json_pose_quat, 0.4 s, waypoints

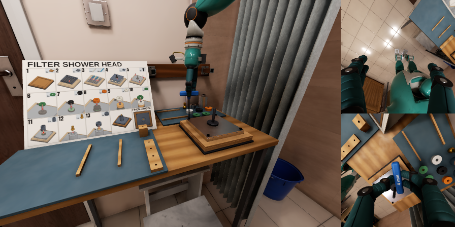R 396 -481 153, 1 2 -100, 39 -92 -1, 10, tips 0 -14 145, 12 12 146, -12 15 146. L 342 184 389, 0 -7 -100, 4 -100 7, 126, tips 0 75 145, 12 -74 147, -12 -74 147. Base. Head -52 22. Camera 165 -73 251, 58 -73 -37, -78 -62 0
{"right": {"position": [0.396, -0.481, 0.153], "rotation": [0.009, -0.980, -0.200, -0.008], "gripper": 0.010, "thumb": [0.000, -0.014, 0.145], "index": [0.012, 0.012, 0.146], "middle": [-0.012, 0.015, 0.146]}, "left": {"position": [0.342, 0.184, 0.389], "rotation": [0.036, 0.999, 0.021, -0.002], "gripper": 0.126, "thumb": [0.000, 0.075, 0.145], "index": [0.012, -0.074, 0.147], "middle": [-0.012, -0.074, 0.147]}, "base": [0.000, 0.000, 0.000], "head": [-0.900, 0.383]}

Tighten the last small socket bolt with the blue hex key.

{"right": {"position": [0.393, -0.486, 0.152], "rotation": [0.013, -0.967, 0.256, -0.004], "gripper": 0.000, "thumb": [0.000, 0.006, 0.136], "index": [0.012, 0.000, 0.141], "middle": [-0.012, -0.005, 0.137]}}
